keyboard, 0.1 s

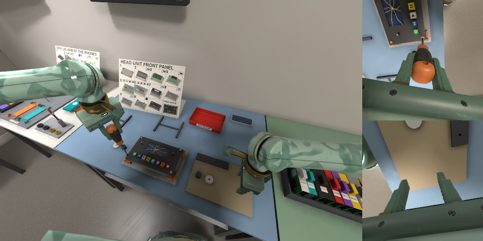R 209 478 158, 0 100 -1, 35 1 94, 52. L -238 363 286, 0 100 0, -67 0 -74, 31. Base. Camera 574, 0 72 69, 100 0 0

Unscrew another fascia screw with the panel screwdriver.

L> x31
